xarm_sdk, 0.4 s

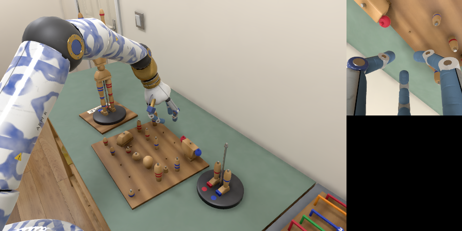R 616 318 125, 33 -10 -94, -22 96 -18, 36, tips 0 -26 147, 22 13 147, -22 12 146. Base. Camera 204 -283 624, 48 67 -56, 81 -59 -1
arm.set_servo_cartesian([615.8, 318.4, 124.9, -169.0, 17.3, -163.8])
arm.set_gripper_position(212)
arm.move_thumb(0.0, -26.0, 146.8)
arm.move_index(22.4, 13.1, 146.5)
arm.move_middle(-22.1, 12.4, 146.1)
base.move(0.0, 0.0, 0.0)

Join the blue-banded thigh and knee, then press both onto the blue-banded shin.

arm.set_servo_cartesian([616.4, 340.5, 123.5, -169.3, 17.4, -146.5])
arm.move_thumb(0.0, -26.3, 146.9)
arm.move_index(22.3, 13.1, 146.6)
arm.move_middle(-22.3, 12.6, 146.2)
base.move(-0.2, -0.1, 0.0)
